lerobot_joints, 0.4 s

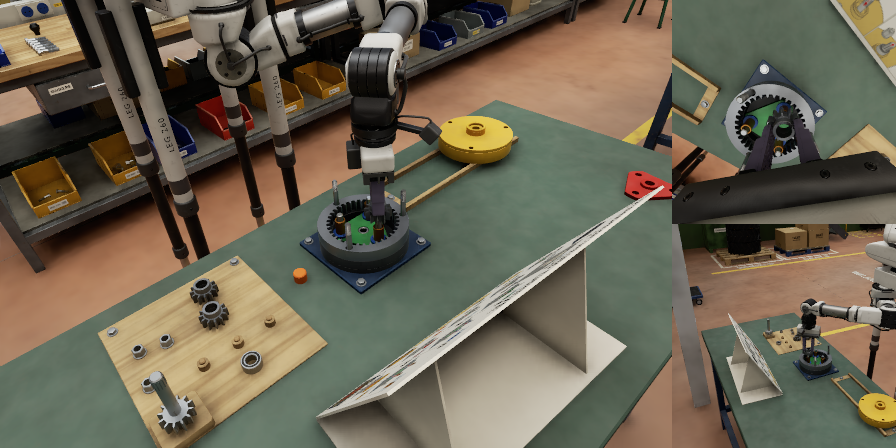R joints -58 104 87 116 77 86 72, 674 -6 125, 0 1 -100, 77 -63 0, 28. Torso joints 650. Base. Camera 1132 -438 591, -62 46 -63, 64 76 -8
{"j1.pos": -58.4, "j2.pos": 103.9, "j3.pos": 87.5, "j4.pos": 116.4, "j5.pos": 76.8, "j6.pos": 86.3, "j7.pos": 71.5, "grip.pos": 25, "t1.pos": 650.3, "forward.pos": 0.0, "left.pos": 0.0, "turn_left.pos": 0.0}

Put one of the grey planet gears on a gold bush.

{"j1.pos": -58.5, "j2.pos": 102.8, "j3.pos": 88.7, "j4.pos": 116.7, "j5.pos": 77.9, "j6.pos": 85.4, "j7.pos": 71.6, "grip.pos": 15, "t1.pos": 650.3, "forward.pos": -0.1, "left.pos": 0.1, "turn_left.pos": 0.0}
